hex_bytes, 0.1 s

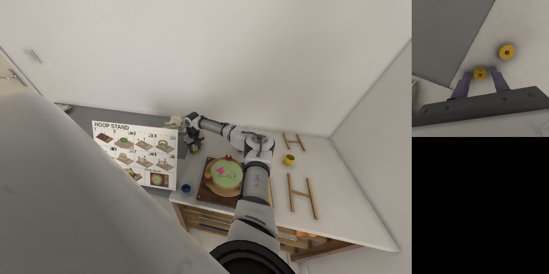R -66 630 570, 1 100 1, 84 -1 54, 46. Base. Camera 646, 0 68 73, 100 0 0

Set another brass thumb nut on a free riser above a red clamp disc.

7FA7FE7FF800800800F17800800800
